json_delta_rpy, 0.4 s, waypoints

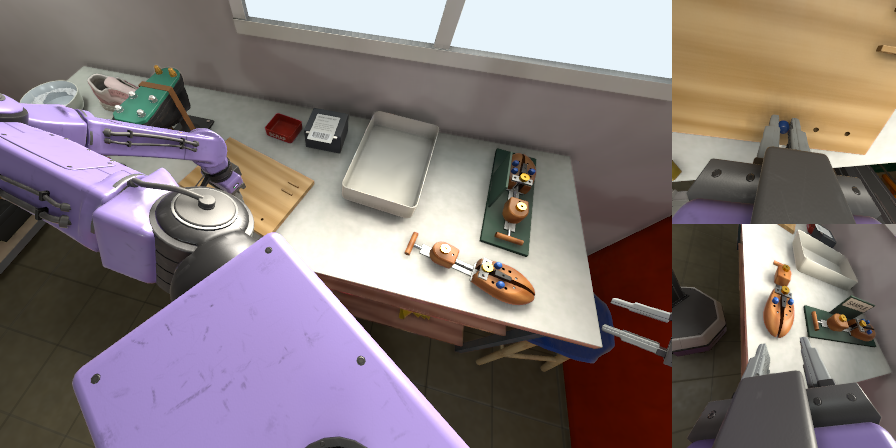R 571 -236 135, -8 83 -56, 72 44 54, 45. L 173 570 33, 0 0 -100, 25 -97 0, 16. Base. Head 48 61. Camera 94 49 702, 32 36 -88, 75 -66 0

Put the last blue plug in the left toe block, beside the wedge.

{"right": {"position": {"x": -0.1, "y": -0.1, "z": 0.0}}, "left": {"position": {"x": 0.0, "y": 0.0, "z": 8.4}, "grip": 0.00}, "head": {"pan": -0.1, "tilt": 0.0}}
